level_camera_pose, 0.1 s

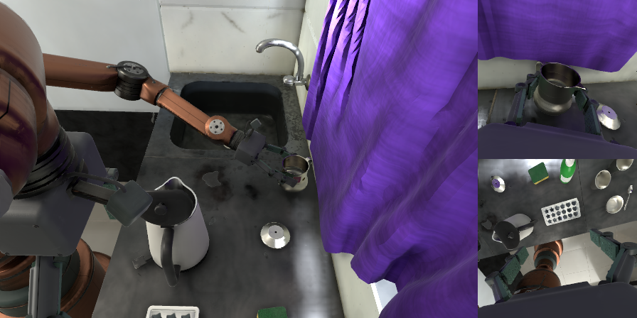R -157 360 162, 0 100 0, -1 0 -100, 138. L 183 674 612, 88 25 -40, -42 1 -91, 75. Camera 766, 2 71 70, 100 -2 0
R461590291500600500499500400138 L546669403588525460458501409075

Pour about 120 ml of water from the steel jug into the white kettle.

L538657399589522461459505409065
